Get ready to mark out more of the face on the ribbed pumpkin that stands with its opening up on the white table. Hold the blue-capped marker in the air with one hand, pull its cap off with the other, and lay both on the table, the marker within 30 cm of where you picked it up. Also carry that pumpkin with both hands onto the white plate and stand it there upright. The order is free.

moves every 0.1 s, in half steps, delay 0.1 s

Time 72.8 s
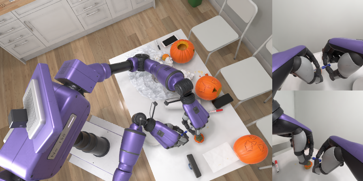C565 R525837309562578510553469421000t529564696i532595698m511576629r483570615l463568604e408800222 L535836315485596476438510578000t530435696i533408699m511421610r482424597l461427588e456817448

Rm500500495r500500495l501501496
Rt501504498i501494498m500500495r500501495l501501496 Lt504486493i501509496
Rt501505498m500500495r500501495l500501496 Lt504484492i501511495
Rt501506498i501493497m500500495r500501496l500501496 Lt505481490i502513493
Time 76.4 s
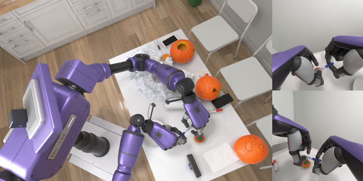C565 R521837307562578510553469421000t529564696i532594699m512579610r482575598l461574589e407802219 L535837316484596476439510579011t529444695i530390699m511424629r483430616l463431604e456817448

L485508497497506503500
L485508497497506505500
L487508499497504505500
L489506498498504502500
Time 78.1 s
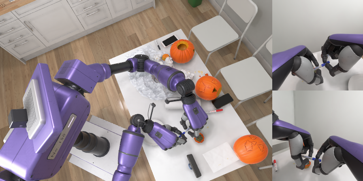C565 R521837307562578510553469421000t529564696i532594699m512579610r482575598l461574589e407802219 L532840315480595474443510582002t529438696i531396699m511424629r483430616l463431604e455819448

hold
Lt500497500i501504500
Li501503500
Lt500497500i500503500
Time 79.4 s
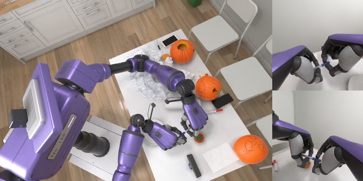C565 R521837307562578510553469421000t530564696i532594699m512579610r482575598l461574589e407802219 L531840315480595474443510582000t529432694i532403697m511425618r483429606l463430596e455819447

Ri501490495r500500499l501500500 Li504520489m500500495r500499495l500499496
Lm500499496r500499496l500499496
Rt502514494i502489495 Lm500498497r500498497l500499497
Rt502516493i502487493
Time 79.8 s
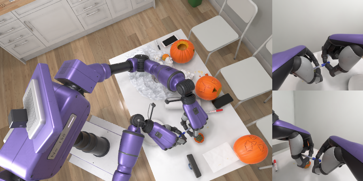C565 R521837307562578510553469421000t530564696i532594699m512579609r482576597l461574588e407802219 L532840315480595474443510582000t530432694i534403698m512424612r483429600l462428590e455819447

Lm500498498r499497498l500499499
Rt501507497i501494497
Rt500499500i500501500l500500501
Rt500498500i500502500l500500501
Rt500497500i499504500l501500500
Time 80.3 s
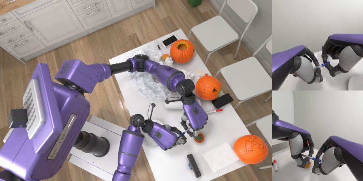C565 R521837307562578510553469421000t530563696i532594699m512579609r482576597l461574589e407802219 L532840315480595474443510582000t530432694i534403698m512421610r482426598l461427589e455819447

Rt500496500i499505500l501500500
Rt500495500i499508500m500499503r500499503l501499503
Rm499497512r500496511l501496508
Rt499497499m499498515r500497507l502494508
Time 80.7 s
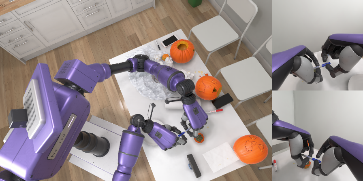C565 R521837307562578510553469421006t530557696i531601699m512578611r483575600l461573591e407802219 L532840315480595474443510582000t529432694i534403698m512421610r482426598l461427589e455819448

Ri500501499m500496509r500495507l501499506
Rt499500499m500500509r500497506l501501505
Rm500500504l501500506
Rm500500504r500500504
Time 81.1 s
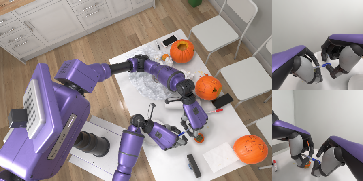C565 R521837307562578510553469421008t529555695i531604698m511575626r483569610l462570600e407802219 L531840315480595474443510582000t529432694i534403697m512421610r482426598l461427589e455819448

Rt499501500m500501503r500501503
R498500500t499502501r500501503l501500502
R500502500
R500504500
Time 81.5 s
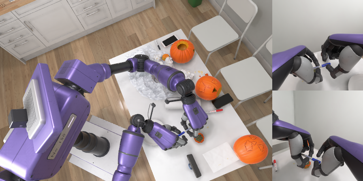C565 R521837307562578510553469421007t529556696i531604698m511576629r483570615l463569604e407802219 L532840315480595474443510582000t529432694i534403698m512421610r482426598l461427589e455819447

R500504500
R500504500t500501500 Lt504482492i501521488r500499499
hold
Rt500501500
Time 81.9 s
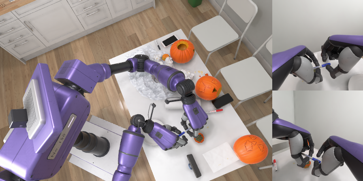C565 R522838307562578510553469421007t529557696i531604698m511576630r483570615l463569604e407802219 L532840315480595474443510582000t529432694i531403697m512421610r483425598l461427589e455819448

hold
hold
Ri500495500
R497500503
Ri501495500m499500501
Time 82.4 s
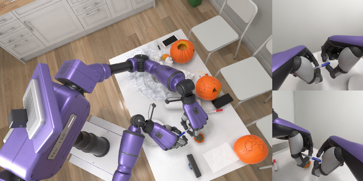C565 R522838307562578510553469421005t529558696i531601698m511576630r483570615l463569604e407802219 L532840315480595474443510582000t529432694i531403697m512421610r483425598l461427589e455819447

Ri501495500
R498498500i501495500
Ri501495500
Ri501494500m499501500
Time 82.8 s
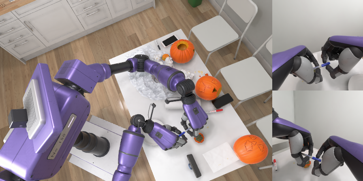C565 R522839307562578510553469421002t529558696i532596699m511576630r483570615l463569604e407803220 L532840315480595474443510582000t529432694i531403697m512421610r483425598l461427589e455819448

Rt501506498i501496497m499501499r500501500l500500499
Rt502515495i502489493m500500495r500501496l500500496
Rt502523491i503482488m501499494r500500495l501500495
Rt502523491i503480488m501500494r500500495l501501496
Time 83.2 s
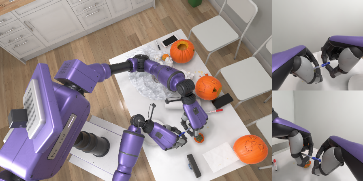C565 R522839307562578510553469421000t530562695i533594697m510576626r483570612l463569601e407803219 L532840315480595474443510582000t529432694i531403697m512421610r483425598l461427589e455819448

Ri503479488m501500494r500500495l501501496
Rt503521492m500500494r500501495l501501496
Ri504479489m500500495r500501495l501501496
R496498501t503521491m500500495r499501495l501501496
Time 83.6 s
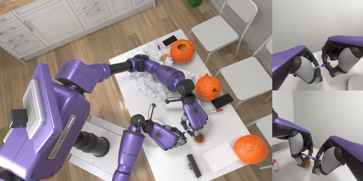C565 R522839307562578510552469421000t529563695i532593697m511576618r483571606l463570596e407803220 L531840315480595474443510582000t529432694i531403697m512421610r483425598l461427589e454819448

R494498499m500500495r499501495l500501496 L500496502
R492498500m500501495r499501495l500501496 L500496502
R489500498i501479487m500501496r500502496l500501497 L503498503
R487500495m500502497l500501497 L505498505
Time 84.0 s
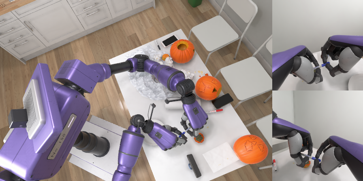C565 R521839307562578510552469421000t531564695i535594698m511577612r483572600l462572591e407803219 L531840315480595474443510582000t530433694i531403697m512421610r483425598l461427589e454819448

R484500493m500502498r500503498l500501498 L509496506
R484500491 L512494508498500502500
R487498495 L505496505
R487498495 L503498503
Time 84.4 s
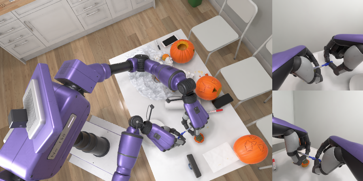C565 R518839305562578510552469421000t529564695i535593698m511579610r483574598l461573589e406804216 L533840316479594474444510582000t530433693i531403697m512421610r483425598l461427589e455819447

R487498495 L503498505
R487498495 L503498505
R488500492e497500486 L505498505
R489500494e499500486 L505498505
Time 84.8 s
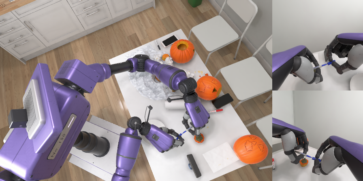C565 R516839304562578510553469421000t529564695i535593698m511579610r483574598l461573589e405805214 L535840317479594474443510582000t530432693i531403697m512421610r483425598l461427589e455818447

R489498494 L503498505
R487500497 L501498504
R491498496 L503496503
R491498498 L503496503
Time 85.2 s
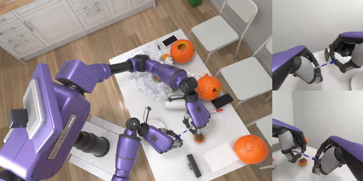C565 R514839302562578510553469421000t529564695i535593698m511579610r483574598l461573589e405805212 L536840317479594474443510582000t530432693i531403697m512421610r483425598l461427589e456818447

R493498497 Lt502482493
hold
hold
Rt504521490r499501499
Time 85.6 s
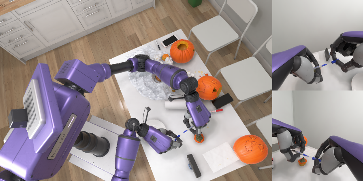C565 R513839302562578510553469421000t529564695i535593698m511579610r483574598l461573589e405805212 L536840318479594474443510582000t530432694i531403697m512421610r483425598l461427589e456818447

hold
hold
R498504500502500500500 L499506504498500502500
R500514498505498503500 L498514509497500505500
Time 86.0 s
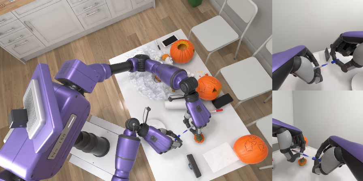C565 R513839302562578511553469421000t530564695i535593698m511579610r482575598l461573589e405805212 L536840318478594474443510582000t530432694i531403697m512421610r483425598l461427589e456818447

R503532495508496507500 L497532515494500509500
R504546491512496508500e482524475 L496546521491498514500
R506564489517496511500e477530468 L496562528488498521500
R508572488519494512500e472536465 L497574533487498523500
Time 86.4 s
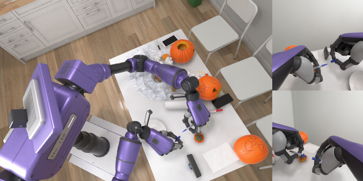C565 R514849301556581518556479420000t530564695i535593698m511579610r482575598l461573589e402810208 L535849321469590468442509581000t530432694i531403697m512421610r483425598l461427589e451822449

R506578489517494511500e473538469 L496578531489500523500
R504572491514494509500e483516469 L495574526490500519500
R501560494509496506500e497496474 L496564517495498513500
R501548496507498503500e499496484 L496554511497498507500
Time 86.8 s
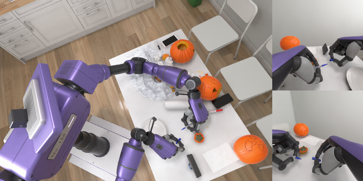C565 R516865300550582529560491420000t530564695i535593698m511579610r482575598l461573589e398813202 L534865326457581460441508580000t530432694i531403697m512421610r483425598l461427589e446829447

R498540498e495506497 L497542505
R498532498 L498532500
R496520501 L498522500504500499500
R496514501 L496514501
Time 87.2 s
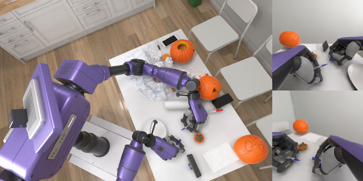C565 R515873300549582530560493421000t530564695i535593698m511579610r482575598l461573589e397815202 L533873327456580460441507580000t530432694i531403697m512421610r483425598l461427589e445831446

R498506500 L498506502
Rt505521490i501480488 L498502502
R498502500
hold
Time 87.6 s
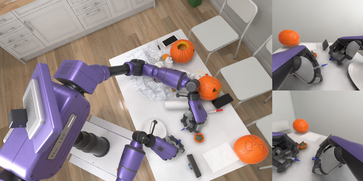C565 R515873300549582530560493421000t530564696i536593698m511579610r482575598l461573589e397816202 L533874327456581461441507580000t530432694i531403697m512421610r483425598l461427589e445831446

hold
hold
Rt502511495i499489494 Lt501491497i502511494
Rt500499500i500499500l500500501 Lt499500500i500501500l500500501
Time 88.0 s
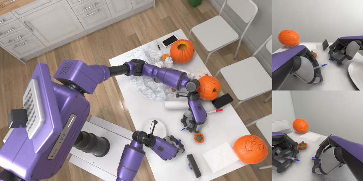C565 R515874300549582530560493421000t530564695i536593698m511579610r482575598l461573589e397816202 L534874327456581461441507580000t530433694i531403697m512421610r483425598l461427589e445831446

Rt500498500i500501500l500500501 Lt500501500i500499500l500500501
Rt500497500i501503500l501500500 Lt501502500i500498500l501500500
Rt500496500i501504500l501500500 Lt501503500i500497499l501500500
Rt500492500i499512500m500499505r500499503l501499503 Lt500509502i499491499m500501505r500501503l501501503
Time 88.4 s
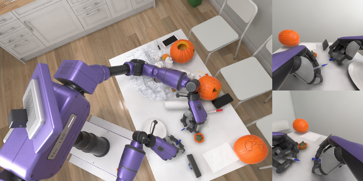C565 R516874300549582530560493421000t531562695i536596698m511579610r482575598l461573589e397816202 L534874327456581461441507580000t530436694i531400697m512421610r483425598l461427589e445831446

Rt499487501i497514500m500498512r501494506l500500506 Lt500511501i499490500m500502512r501506506l500500506
Rt499488501i496510500m500497513r500497510l501498506 Lt500508502i499493501m500503513r500503510l501502506
Rt498490501i496504500m500499512r500499506l502497509 L498500500t499505501m499501512r500501506l502505507
R498500500t498494501i497501500m500500508r500499504l502497507 Lt499503501m499500508r500501504l502504506
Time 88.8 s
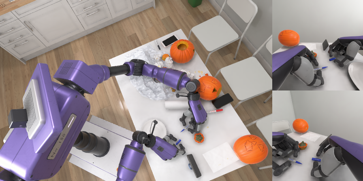C565 R516874300549582530560493421016t531550695i532609698m511576624r483571607l462570597e397816202 L534874327456581461441507580011t530445696i530390698m511425624r483429607l462430597e445831446

Rt497496501r500500504l501499503 Lm499500504r500500504l500499505
Rt497499501m499500503r500500504l500500503 Lm500499503r500500504l500499505
Rt497500500r500500504l500500503 Lr500500504l501500503
Rt497501500r500500504 Lr499500504l501501502
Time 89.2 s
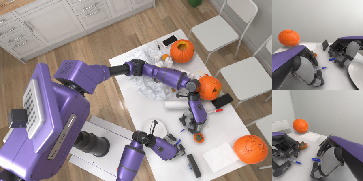C565 R516873300549582530560493421019t530548696i530610698m511576630r483571612l462569602e397816202 L534873327456581461441507580013t530446695i530390698m511424629r483429612l462431603e445831446

Rt498502500r500500504l501499502 Lt498501501r499500504l501501501
hold
Rt498503501
hold
Lt498501500
Rt497502500
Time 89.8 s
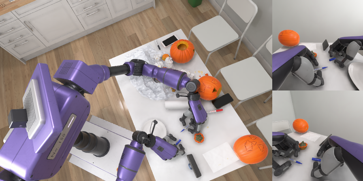C565 R515873300549582530560494421015t529551696i530610698m511576630r483570615l463568604e397816202 L534873327456581461441506580013t530446695i530390698m511424629r482430615l463432604e445831446

hold
Rt498502500
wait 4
R500500498 L498500502
R500498498 L498496502
R500490500 L498486502
R498478500 L498472500
R498456500t501500500e511480496 L498446500t501499500
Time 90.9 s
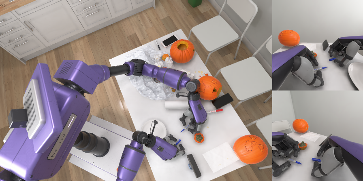C565 R516872300549582530560493421014t528553696i530610698m511576630r483570616l463568604e397815202 L534872327456581461441507580014t528447696i530390698m511424629r482430615l463432604e445830446

R498434500t501502500e517470494 L498420500
R498416502e520464496 L498400502
R498404502t501502500e520460498 L498390502
R498396502e522458497 L498388500
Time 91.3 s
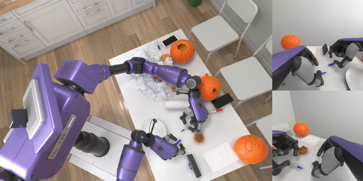C565 R515858299549582530560493420012t528554696i530610698m511576630r483570616l463568604e401808200 L534855327457581461440507580013t529446696i530390698m511424629r482430616l463432604e449824449

R498396502e522456499 L500390500
R500402502e527438494 L498410500
R500404502e532414487 L498436500
R498418502e532406485 L496464501
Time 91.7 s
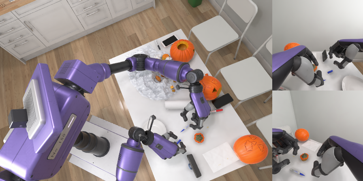C565 R516837299549582530560493420012t529555696i530610698m511576630r483570616l463568604e407795199 L534834327457581461440507580013t529446696i530390698m511424629r482430616l463432604e454818450

R498440502e525416484
R498464502e516440488
R498484500e507472492
R498492500
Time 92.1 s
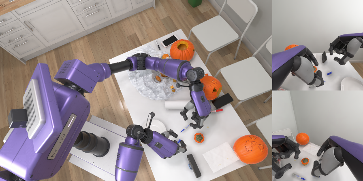C565 R516827300549582530560493420012t529555696i530610698m511576630r483570616l463568604e411781197 L533832327456581461441507580013t529446696i530390698m511424629r482430616l463432604e454817450

hold
hold
Lt500501501i499498502m500500501
Lt500511511i498485514m499499517r500502507l501500501
Lt499535522i498460522m497487551r499499540l502505519
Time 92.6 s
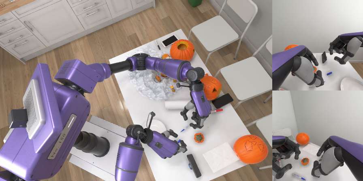C565 R516826300549582530560493421012t529555696i530610698m511576630r483570616l463568604e411781197 L534831327456581461441507580014t529446697i530388700m511424630r482430616l463432604e455817450

Lt498559520i504442517m495441580r495457585l499488562
Lt498556508i503451504m494409566r494413586l492434582
Li508477499m500420533r497396550l485388551
L498496502t500515497i506489498m502458506r500430510l489406510
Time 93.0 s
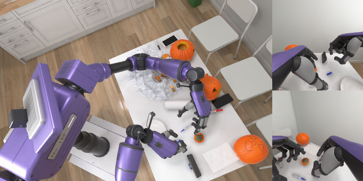C565 R516826300549582530560493421012t529555696i530610698m511576630r483570616l463568604e411781197 L533832327456581461441507580145t527509719i531325720m505351718r477368712l458393687e454818450

Lt500506498m502478500l496453489
Lt500503499i501496499r500489498l500487494
Lt499496501i500501500m500501500r500499499l501500500
L497498507500498500500t499488501i500513501m500512500r500509500l501509504
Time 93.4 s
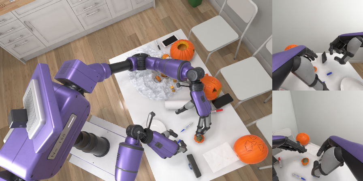C565 R515826300549582530560493421012t529555696i530610698m511576630r483570616l463568604e411781197 L534831327456581461441507580168t527518716i537318718m507318719r478318713l451321681e455817450

L495496513502496498500t500484501i500515501m500512500r500511500l500507504
L492494530503490497500t500487500i500512500m500512500r500512500l500506503
L490492549505484497500t500489500i500511500m500512500r500511500l500503502
L486490570507478494500t500487500i500512500m500512500r500511500l501506503
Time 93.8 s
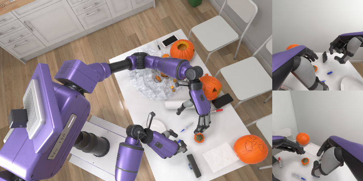C565 R516826299549582530560493421012t529555696i530610698m511576630r483570616l463568604e411781197 L533831331459582460437506577140t526500718i537335719m507334719r478332713l451329685e450816457

L482486588509472494500t500488500i500512500m500512500r500512500l501509504
L481486592509472494500t500495500i500501500m500501500l500510504
L482488588509476496500t501484500i500507500m500504500r500507500l500510503
L483494581510478498500t500497500i500503500m500502500l500503501e463470549
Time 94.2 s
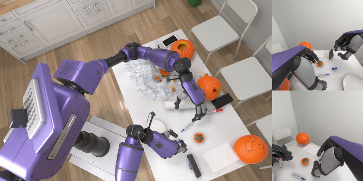C565 R515826300549582530560493421012t529555696i530610698m511576630r483570616l463568604e411781197 L531828348474587457422507562117t526488718i537345720m507345719r478345713l452341690e434807479

L484494577512480499500t501488500i500509500m500506500l500502500e470502521
L481494576512480499500t500504500i500501500m500501500e474540491
L481492576512480499500t500506500i500498500m500501500e477568470
L481494584514478499500e481566467
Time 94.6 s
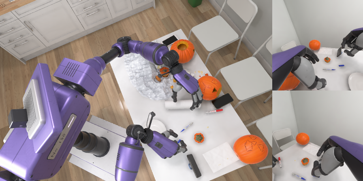C565 R516826300549582530560493421012t529555696i530610698m511576630r483570616l463568604e411781197 L529826365488590458411509545104t527480718i537352719m507349719r478348713l452345691e419814484

L482496590516476501500e483534487
L489498590516474501500e487500507
L498504586516474501500e491486514
R498498500 L510514584516474501500
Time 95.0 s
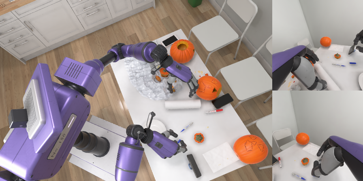C565 R515826300549582530560493421012t529555696i530610698m511576630r483570616l463568604e411781197 L527825386502593464403511523111t526487718i537349719m507349719r478348713l452345691e406824483

L521524581514474499500
L531530579514472499500
L536536580514470497500
L540538581511470496500
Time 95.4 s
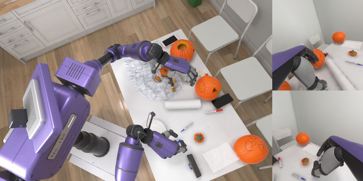C565 R516826300549582530560493421012t529555696i530610698m511576630r483570616l463568604e411781197 L533830404511596473401512502112t526487718i537349719m507349719r478348713l452345691e400826484

L537540580511470496500
L537538580511468496500
L534534573511470494500
L529530561509474494500
